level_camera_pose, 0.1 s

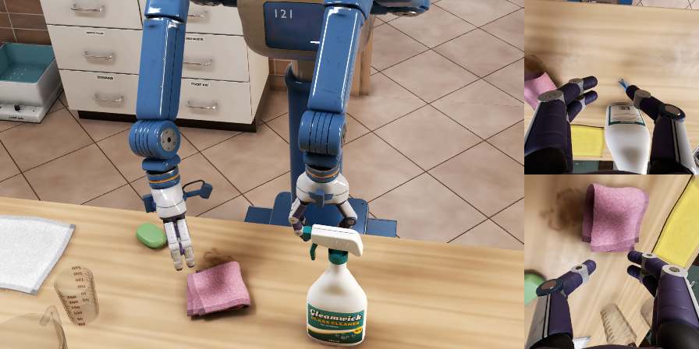R -201 1025 954, 13 92 -36, 23 -38 -89, 44, tips 0 -31 145, 12 30 147, -12 30 146. L 67 987 966, 0 100 0, 98 0 -19, 40, tips 0 30 145, 12 -28 147, -12 -28 147. Camera 1113, -3 66 75, 100 5 0
R450756489513592464523462411044t500500500i500500500m500500500 L517747492500600500598500481040t500500500i500500500m500500500

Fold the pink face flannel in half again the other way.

R454758490506595470512469406047t500498500i500501500m500501500 Lm500500501
